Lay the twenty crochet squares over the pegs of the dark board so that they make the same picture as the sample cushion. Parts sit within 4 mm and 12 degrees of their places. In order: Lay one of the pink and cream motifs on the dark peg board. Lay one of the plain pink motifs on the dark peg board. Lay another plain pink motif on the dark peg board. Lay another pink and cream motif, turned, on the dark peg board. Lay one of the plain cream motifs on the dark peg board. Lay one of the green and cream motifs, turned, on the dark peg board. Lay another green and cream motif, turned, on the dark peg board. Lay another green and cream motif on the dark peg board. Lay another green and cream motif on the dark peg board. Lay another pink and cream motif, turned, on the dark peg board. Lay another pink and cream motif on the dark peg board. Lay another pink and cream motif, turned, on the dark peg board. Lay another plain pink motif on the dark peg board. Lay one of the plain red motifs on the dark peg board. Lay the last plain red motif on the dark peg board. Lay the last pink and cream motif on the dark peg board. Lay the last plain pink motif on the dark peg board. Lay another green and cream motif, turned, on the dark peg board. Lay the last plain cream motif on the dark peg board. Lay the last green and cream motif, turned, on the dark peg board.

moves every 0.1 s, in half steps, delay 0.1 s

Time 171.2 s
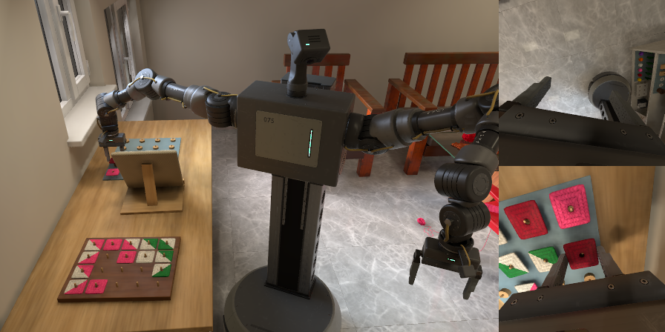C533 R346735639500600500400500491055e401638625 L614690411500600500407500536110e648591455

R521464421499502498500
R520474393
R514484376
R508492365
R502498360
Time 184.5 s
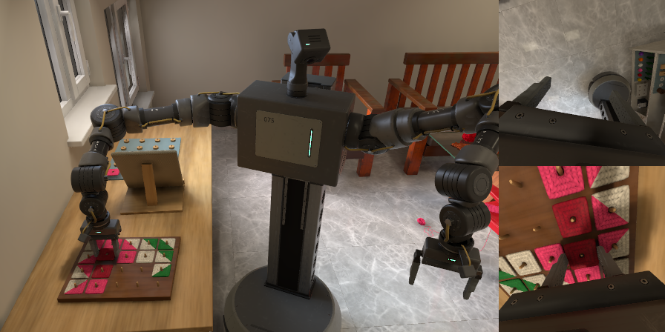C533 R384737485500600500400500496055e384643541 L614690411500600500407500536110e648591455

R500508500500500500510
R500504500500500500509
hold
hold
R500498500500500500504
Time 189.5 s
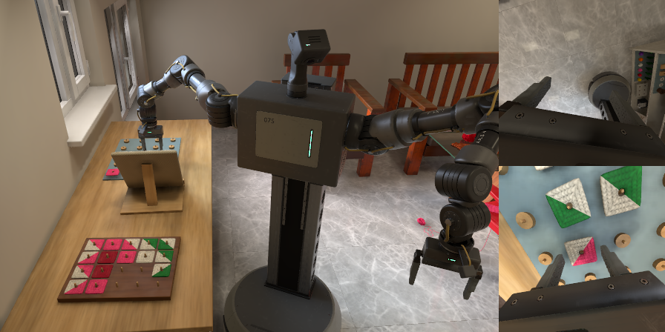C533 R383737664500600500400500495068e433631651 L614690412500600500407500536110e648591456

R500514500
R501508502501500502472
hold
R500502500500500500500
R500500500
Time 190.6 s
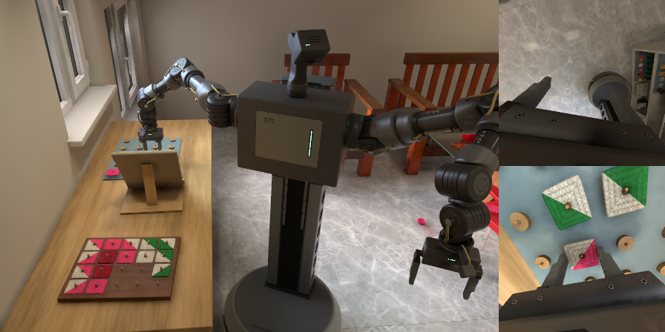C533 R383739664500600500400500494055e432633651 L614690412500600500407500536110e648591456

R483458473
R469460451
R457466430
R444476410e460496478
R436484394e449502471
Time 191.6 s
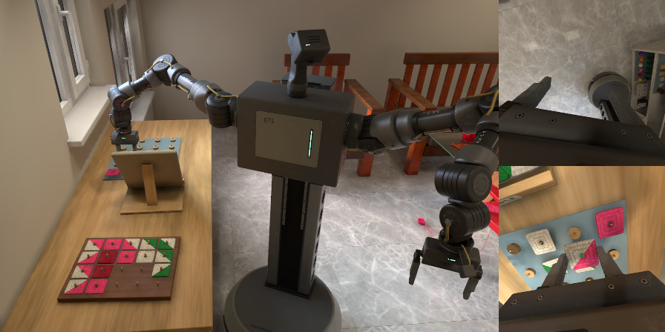C533 R362727627500600500400500495055e415628638 L614690411500600500407500536110e648591456

R450500374e436522439
R454500373e438526435
R458500368e441528431
R465500369
R470500365
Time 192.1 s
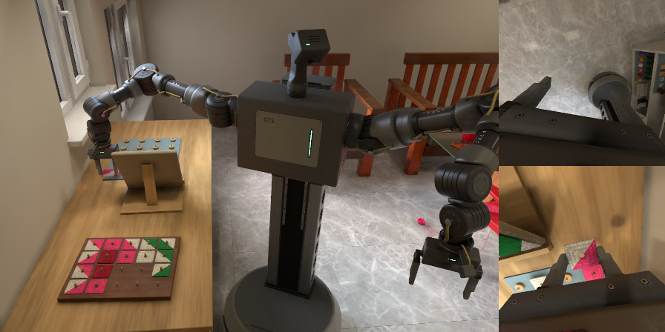C533 R350728595500600500400500495055e399633622 L614690411500600500407500536110e648591456

R480500366
R488500364
R498500365
R507500364
R517500365500502500500
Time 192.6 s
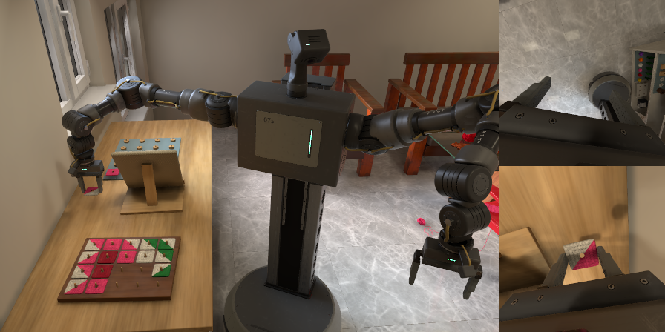C533 R346728561500600500400500494055e387639601 L614690411500600500407500536110e648591456

R527500365
R536500369
R542498370
R549500371e488506406
R554500375e491486402
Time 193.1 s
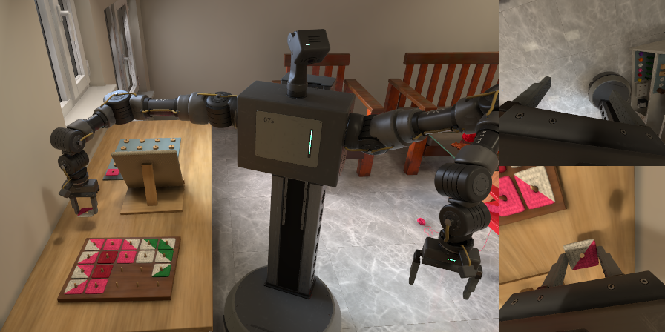C533 R354728527500600500400500495055e381645578 L614690411500600500407500536110e648591456

R559500376e496476399
R562498381e502472397
R570498381e511464392
R572500385e517462391
R574500388e522474395
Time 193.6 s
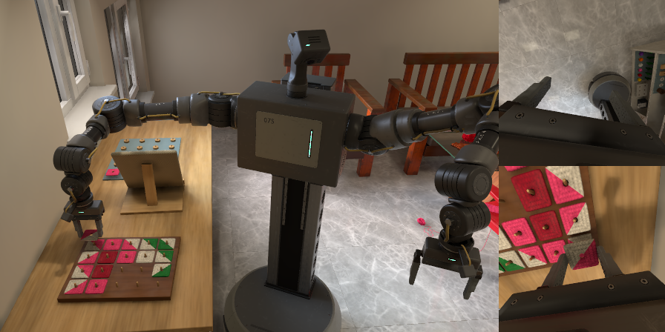C533 R369728496500600500400500495055e381639552 L614690411500600500407500536110e648591456

R576500391e528490398
R580504391e536500395
R582510393
R576516406
R565518419
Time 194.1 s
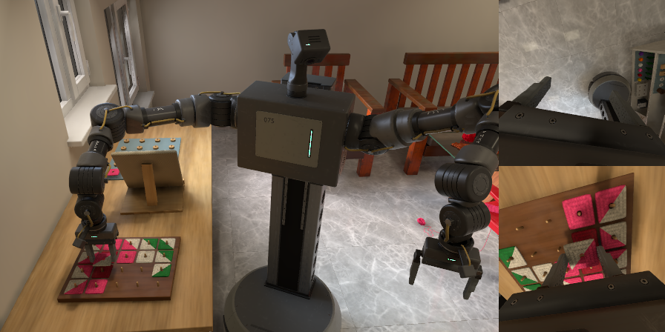C533 R389729469500600500400500495055e390637525 L614690412500600500407500536110e648591456

R548518442
R533516463
R515510483
R506504494
hold
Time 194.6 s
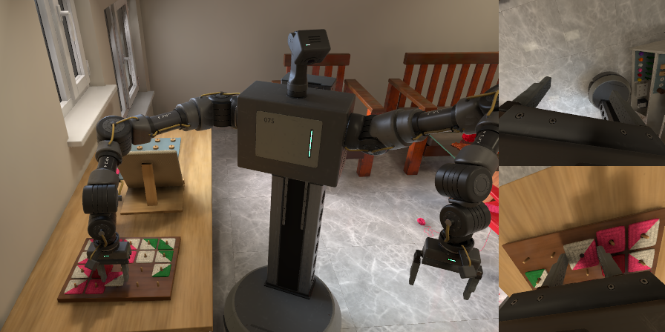C533 R400733455500600500400500495055e398640511 L614690411500600500407500536110e648591456

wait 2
R500504500500502500500
R499510498
R499516498
R499518498
R500520500
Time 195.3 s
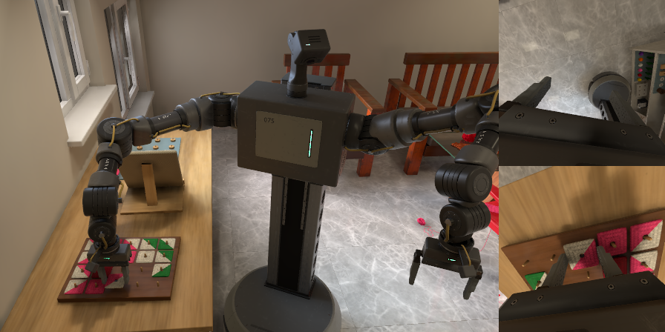C533 R400734455500600500400500496055e398642511 L614690411500600500407500536110e648591456

R500518500
R498512501
R498506501498500501510
R498504501500500500509
R500502500500500500500
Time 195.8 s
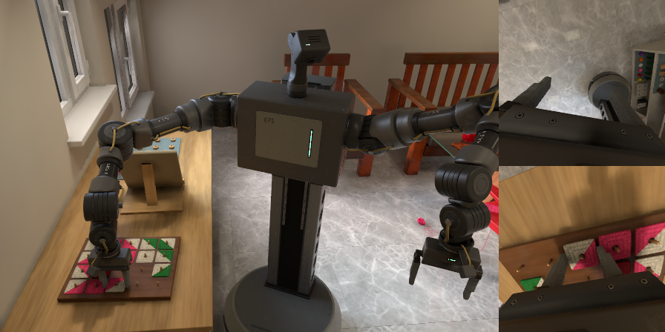C533 R400738455500600500400500496055e398644511 L614690411500600500407500536110e648591456

hold
R501498502500500500504
R501486502
R499472503
R492464510
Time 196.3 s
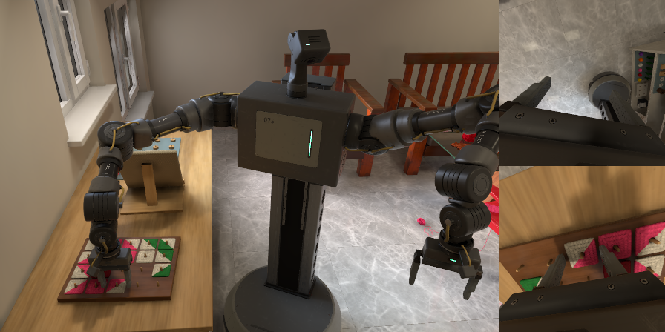C533 R400738455500600500400500496066e398644511 L614690411500600500407500536110e648591456

R484464524
R469468545e472474546
R456472565500498500500e460472565
R442480585
R435486600
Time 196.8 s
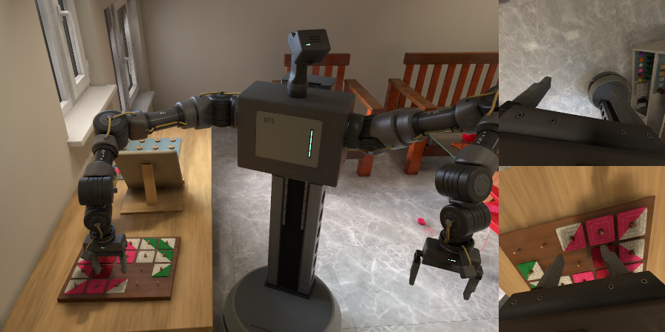C533 R395729463500600500400500496068e393638519 L614690411500600500407500536110e648591455

R431494609
R429498610
R431500612500498500500
R433500612
R436500613
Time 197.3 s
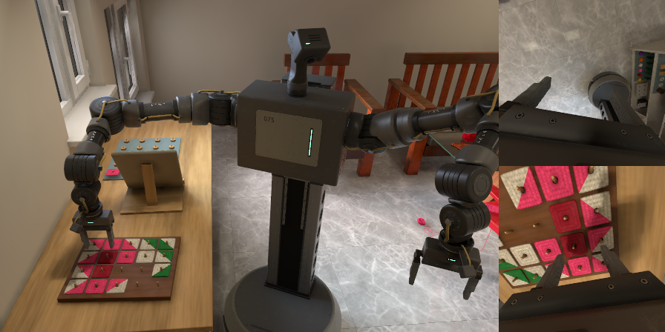C533 R377728489500600500400500495068e383637546 L614690411500600500407500536110e648591455

R439500614
R442500614
R443500616
R445500617
R446500618501498502500
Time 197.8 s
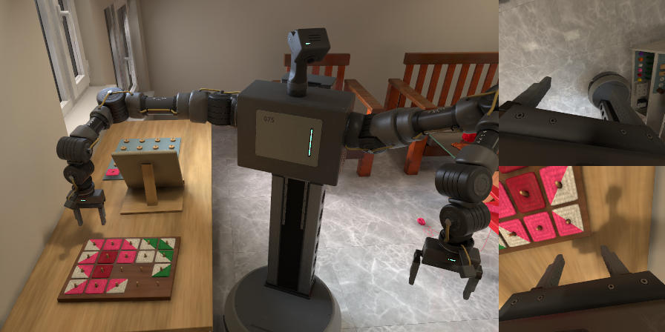C533 R362728517500600499400500494068e380638571 L614690411500600500407500536110e648591455

R451500622
R457500621
R464500624e523518582
R470500625e525520578
R479500626
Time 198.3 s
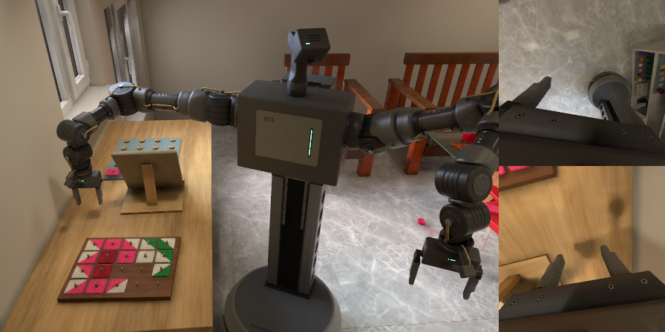C533 R350728548500600500400500493068e384641594 L614690411500600500407500536110e648591455

R488500625500500500500e533502579
R502500628e539484577 Le501498502
R512498629e542466575 Le500500500
R521498628e545450573 Le501500502
R522498626500498500500e546446566
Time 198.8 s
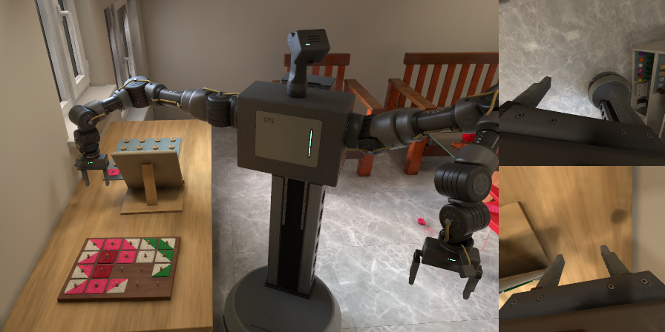C533 R347728580500600500400500493068e393640614 L614690412500600500407500536110e648591456

R519504625
R510514621
R497524613
R487526596
R481526568501498502500
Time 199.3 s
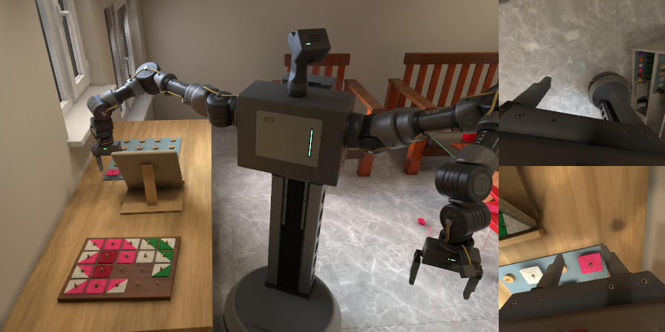C533 R350730611500600500400500492068e402632626 L614690412500600500407500536110e648591455

R483524544
R489514521
hold
hold
hold
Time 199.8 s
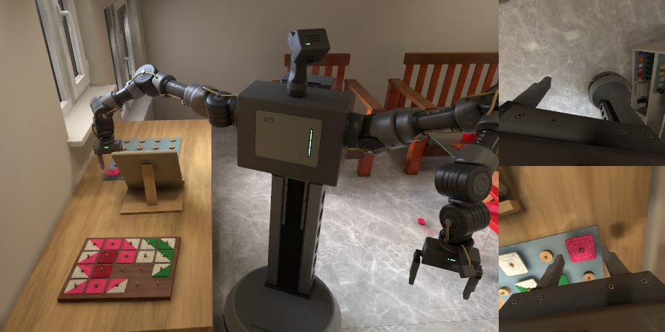C533 R347735621500600500400500491068e401634625 L614690411500600500407500536110e648591455

R500512500
R500522500
R500526500
R498520501
R500514500
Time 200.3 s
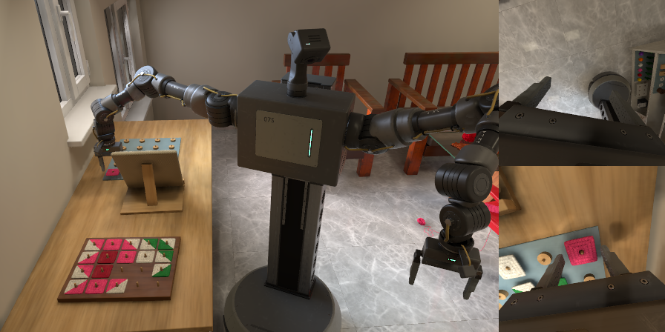C533 R347738621500600500400500491068e400635624 L614690411500600500407500536110e648591455

R500508500500500500472
hold
hold
hold
hold
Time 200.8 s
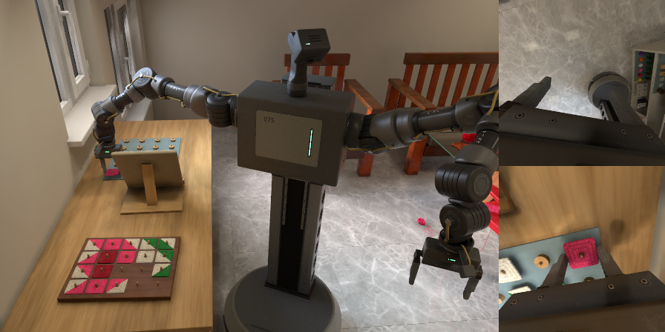C533 R347740621500600500400500491056e400636624 L614690411500600500407500536110e648591455

R501486502
R502472499
R503460486
R505458471
R508462445500502500500e506490506
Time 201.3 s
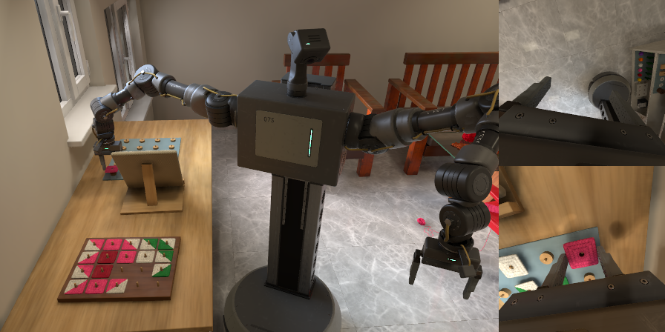C533 R347734620500600500400500491055e401634625 L614690412500600500407500536110e648591455

R509468424
R509476400
R507484387
R504492375
R500498371499502498500
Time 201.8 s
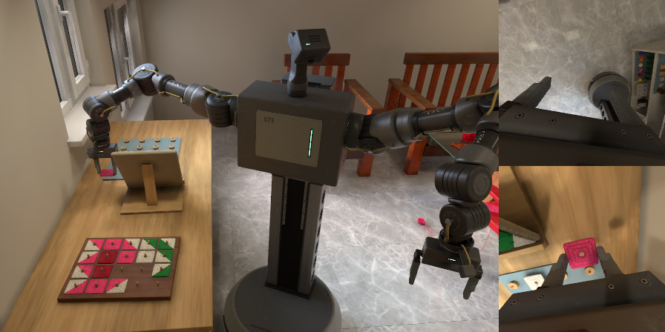C533 R349728597499600500400499492055e400632623 L614690412500600500407500536110e648591455

R494500369
R490500370
R488500371
R488500371
R496500373
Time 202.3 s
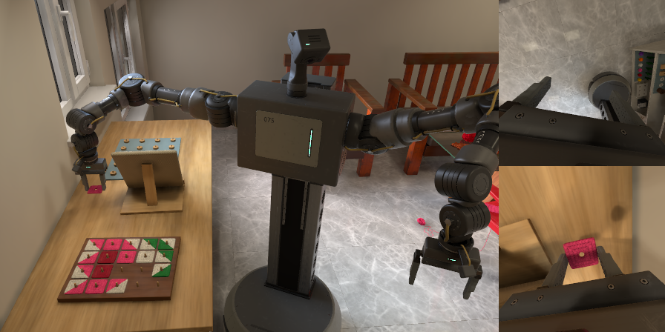C533 R348728565500600500400500493055e390637607 L614690412500600500407500536110e648591455

R508500373
R526500375
R543500379
R555500383500502500500
R562500388
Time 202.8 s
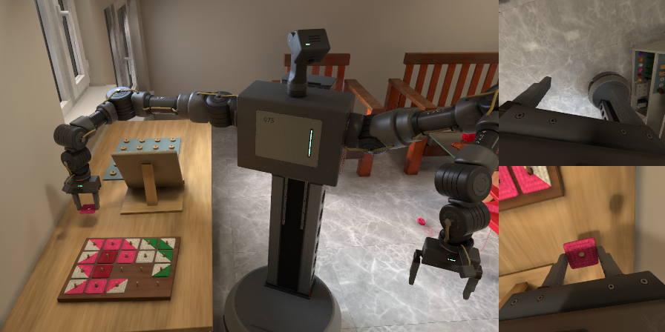C533 R354728533500600500400500494055e382643586 L614690411500600500407500536110e648591455

R566500390e489502422
R571500390e492488415 Le499498498
R572498392e493474410
R577500393e499470404
R576498396500502500500e506464400
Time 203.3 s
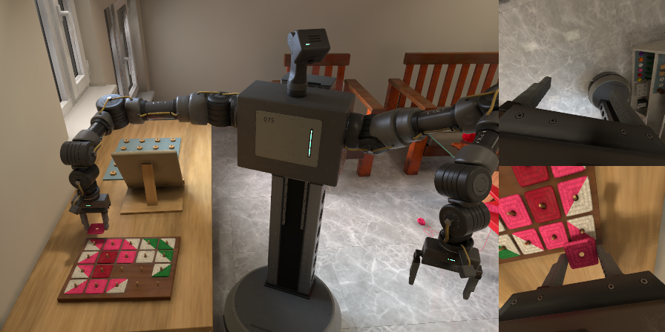C533 R371728506500600500400500494055e380643565 L614691412500600500407500536110e647591455

R579498399e514462394
R577504400e520476393
R576510403e525492397
R572516411e528504405
R563516423
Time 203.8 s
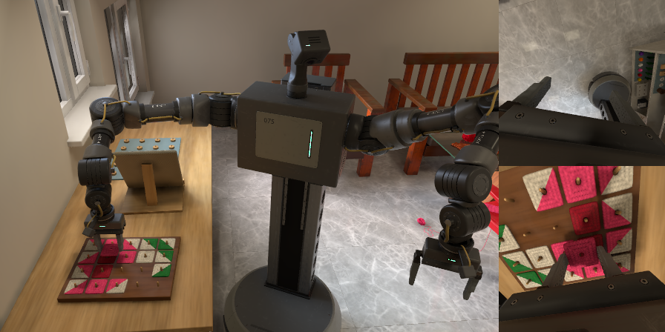C533 R391729481500600500400500495055e384636539 L614691411500600500407500536110e647591456

R546518445500502500500
R530518465
R514510482
R506504494
hold
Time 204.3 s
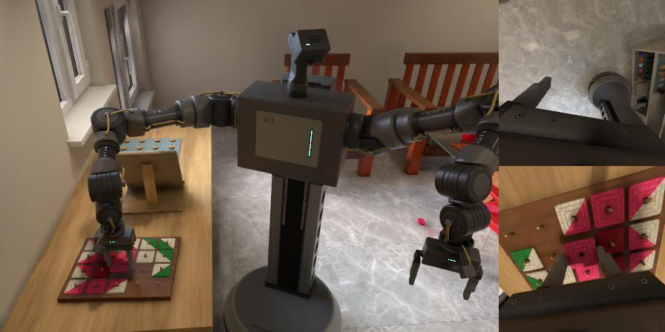C533 R400733470500600501400500496055e390638525 L614690411500600500407500536110e647591456

hold
hold
R500506500
R499512503
R499516503
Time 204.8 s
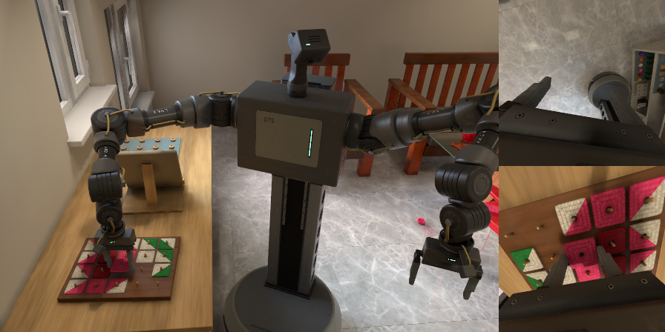C533 R400733471500600500400500496055e390639525 L614690411500600500407500536110e647591456

R498518501
R500518500
R501516502
R500512500
R500508500499500498510
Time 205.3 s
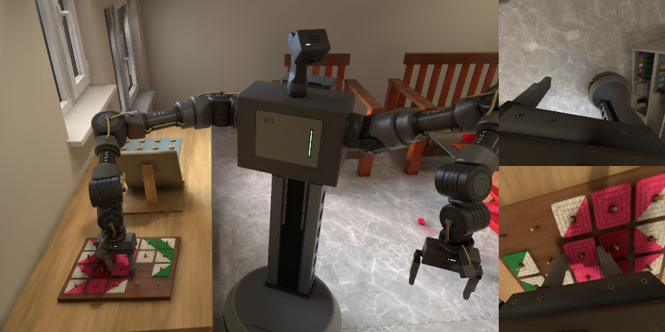C533 R400738471500600500400500496055e390641524 L614690411500600500407500536110e648591456

R500504500499500498509
hold
hold
R500498500500500500504
R500486500
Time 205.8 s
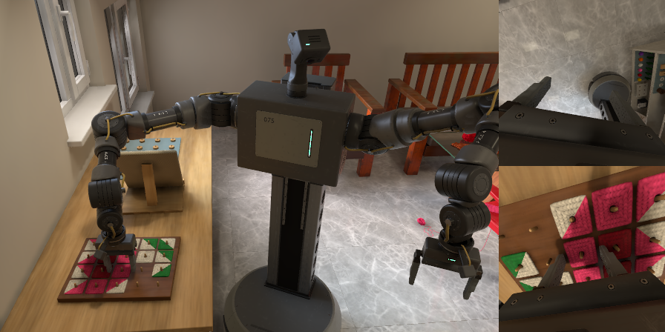C533 R400738471500600500400500496064e390642525 L614690411500600500407500536110e648591456

R499472503
R490464511
R479464523
R460468541
R442472558e476480564
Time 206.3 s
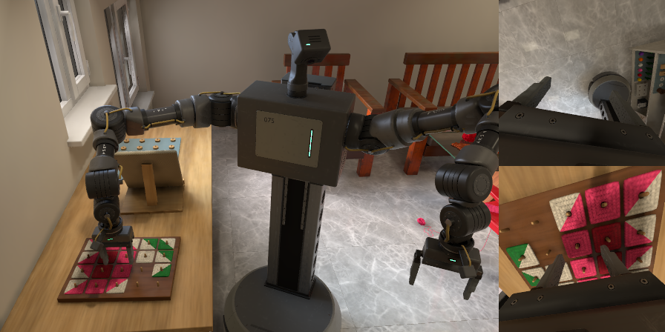C533 R397731474500600500400500496068e388639528 L614690411500600500407500536110e647591456

R425480580500498500500e474480582
R417486594
R415494605
R417500608
R419500612501498502500
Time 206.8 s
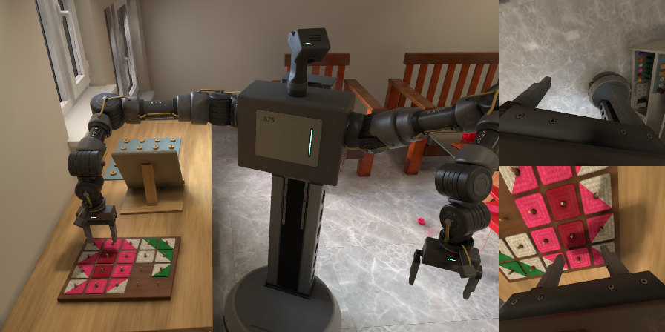C533 R377728495501600500400501495068e382635549 L614690412500600500407500536110e648591455

R423500611
R430500614
R436500620
R441500624
R445500624
